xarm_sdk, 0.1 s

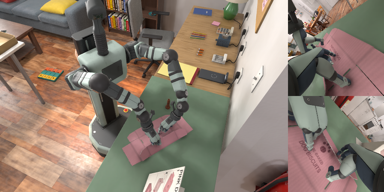R 552 -54 30, -15 -1 -99, 99 5 -15, 28, tips 13 11 90, 13 66 91, 5 37 62, -8 34 55. L 540 61 11, 2 -1 -100, 19 98 -1, 58, tips 12 10 102, 13 -85 105, 5 -37 62, -9 -34 56. Base. Camera 910 -441 1043, -49 43 -76, 67 74 0
right.set_servo_cartesian([551.6, -53.6, 29.9, -171.2, 0.0, 93.0])
right.set_gripper_position(291)
right.move_thumb(13.2, 11.2, 90.4)
right.move_index(13.2, 65.7, 91.0)
right.move_middle(5.2, 37.1, 62.5)
right.move_ring(-8.4, 34.0, 55.5)
left.set_servo_cartesian([540.0, 61.1, 10.6, -179.5, 1.0, 169.3])
left.set_gripper_position(612)
left.move_thumb(12.3, 9.7, 102.1)
left.move_index(12.9, -85.4, 104.9)
left.move_middle(5.0, -36.5, 62.1)
left.move_ring(-8.7, -33.6, 56.1)
base.move(0.0, 0.0, 0.0)

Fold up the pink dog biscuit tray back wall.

right.set_servo_cartesian([550.5, -53.8, 26.3, -169.8, 0.2, 93.3])
right.set_gripper_position(287)
right.move_thumb(13.1, 11.0, 90.3)
right.move_index(13.2, 64.2, 93.7)
right.move_middle(5.0, 36.7, 63.1)
right.move_ring(-8.4, 34.0, 55.6)
left.set_servo_cartesian([538.6, 64.3, -9.9, -180.9, 0.1, 170.3])
left.set_gripper_position(453)
left.move_thumb(16.5, 5.8, 102.8)
left.move_index(11.6, -74.3, 106.9)
left.move_middle(5.7, -36.2, 62.0)
left.move_ring(-8.8, -33.6, 56.5)
